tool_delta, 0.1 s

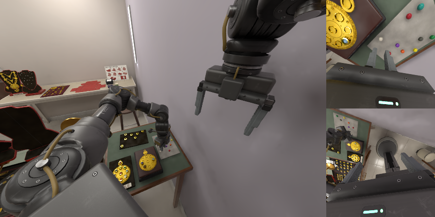R 147 178 216, 0 100 0, 78 0 -62, 110. L -1 642 467, 2 100 0, 58 -2 81, 22. Base. Camera 716, 0 56 83, 100 0 0

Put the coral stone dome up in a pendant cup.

R500499499 L497548511498500483500 B500500500
